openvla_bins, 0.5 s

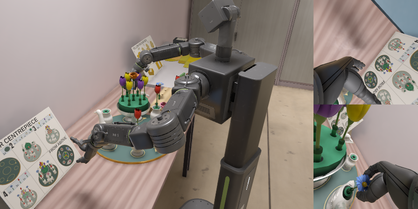R -152 -93 1602, 0 90 44, -98 9 -17, 34, tips 13 14 104, 20 60 105, 5 61 105, -8 36 49, -18 34 45. L -324 182 1112, -84 -7 53, -15 -92 -37, 81, tips 13 12 103, 17 -91 104, 4 -92 105, -11 -92 102, -23 -90 84. Base. Camera 864, 3 -88 -48

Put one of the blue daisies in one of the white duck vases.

129 132 130 127 127 130 59 128 128 128 128 128 128 128 128 128 128 128 128 128 128 128 128 128 128 128 128 128 255 128 128 128 128 128 128 128 128 128 128 128 128 128 128 128 128 128 128
